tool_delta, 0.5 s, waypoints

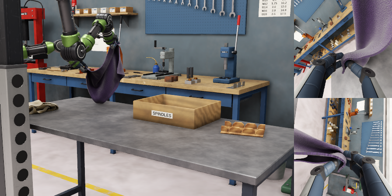R -199 62 2343, 23 33 92, 5 -94 33, 0, tips 0 -6 145, 12 9 147, -12 5 147. L -392 222 2336, 42 45 79, 46 64 -62, 0, tips 0 7 146, 12 -7 147, -12 -7 147. Base. Camera 458, 0 17 99, 100 0 0

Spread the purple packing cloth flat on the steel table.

R491465518510509496500t500526485i500477489m500479488 L486460485508484528500t500476486i500518491m500519491 B500500500
